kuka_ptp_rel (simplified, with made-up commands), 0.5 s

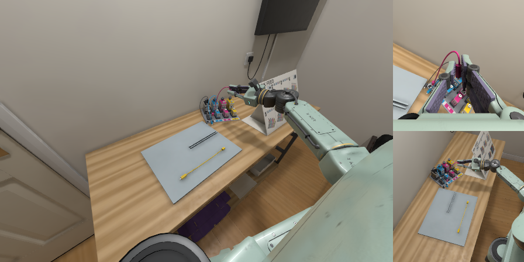R joints 110 100 -90 79 -7 41 -105, 666 -522 251, 98 15 -16, 21 -86 47, 11. Torso joints 593. Base. Head -32 41. Camera 228 -44 531, 64 -39 -66, -52 -85 0

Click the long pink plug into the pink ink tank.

PTP_REL {A1 5.26, A2 -5.69, A3 0.61, A4 4.70, A5 7.20, A6 -13.31, A7 -10.25}
GRIP(6.9)
